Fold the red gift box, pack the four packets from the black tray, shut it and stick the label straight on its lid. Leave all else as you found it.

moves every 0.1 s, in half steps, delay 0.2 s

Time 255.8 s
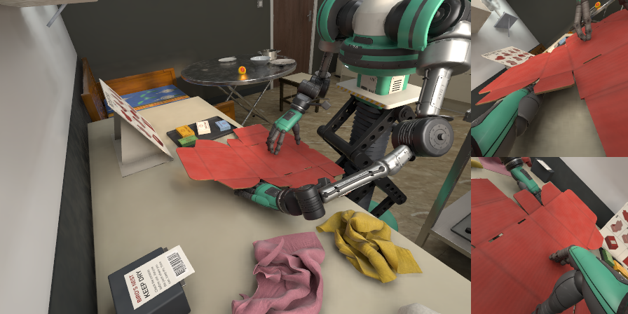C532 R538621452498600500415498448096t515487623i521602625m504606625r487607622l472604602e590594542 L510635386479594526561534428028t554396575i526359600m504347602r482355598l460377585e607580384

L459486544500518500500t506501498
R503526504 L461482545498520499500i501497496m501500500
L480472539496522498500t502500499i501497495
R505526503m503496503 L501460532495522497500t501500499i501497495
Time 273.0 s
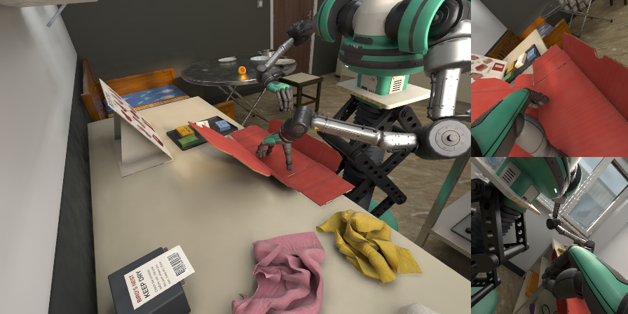C532 R548602503524586456542450424000t515542624i521551626m504549625r488551622l472553610e575541596 L526621431498600501557502418096t515511623i521396625m504393625r487393622l472396602e617582382

Rt501502499i501499499
hold
hold
hold
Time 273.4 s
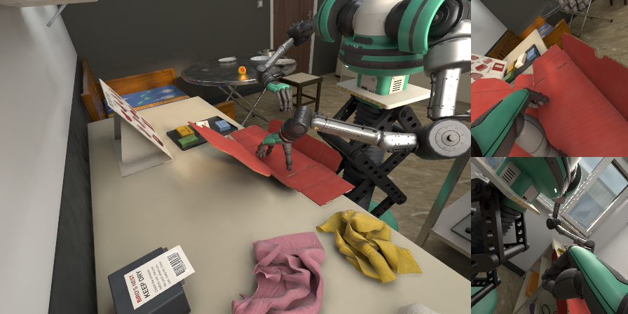C532 R548602503524586456542450424000t514540624i521549625m504550625r488551622l472553610e575541596 L526621431498600501557502418096t515511622i521396625m504393625r487393622l472396602e617582382

hold
hold
Ri500501500
hold
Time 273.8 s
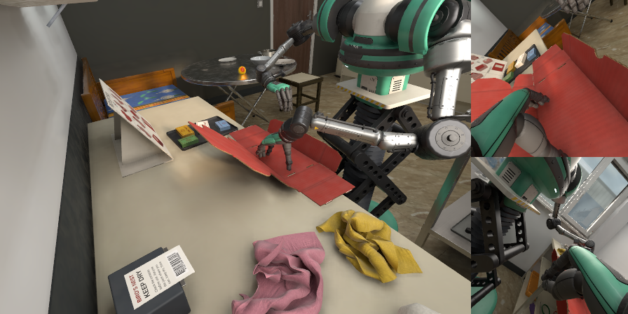C532 R548602503524586456542450424000t514539624i521548625m504550624r488551622l472553610e575541596 L526621431498600501557502418096t515511622i521396625m504393625r487393622l472396602e617582382

hold
Lm501505501
hold
hold
